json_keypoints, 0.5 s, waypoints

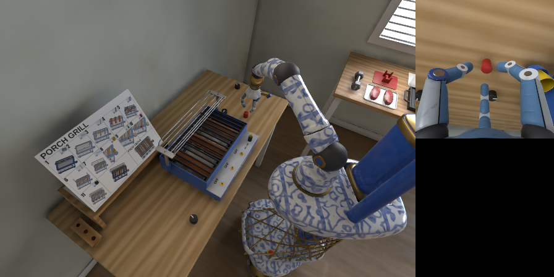R 253 -541 86, -1 0 -100, 77 64 -1, 50, tips 0 -33 147, 28 16 147, -29 16 146. Base. Camera 500 485 1020, 0 -63 -77, -100 -4 3
{"arm": {"points": [253.6, -540.6, 205.7, 226.1, -563.6, 86.0, 279.7, -518.5, 85.5], "thumb": [0.0, -33.1, 146.6], "index": [28.4, 16.4, 146.7], "middle": [-28.8, 16.4, 146.5]}, "base": [0.0, 0.0, 0.000]}

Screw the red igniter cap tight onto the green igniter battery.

{"arm": {"points": [268.9, -540.6, 201.8, 242.6, -565.1, 82.1, 293.3, -517.1, 81.5], "thumb": [0.0, -33.2, 146.6], "index": [28.7, 16.6, 146.6], "middle": [-29.0, 16.2, 146.4]}}
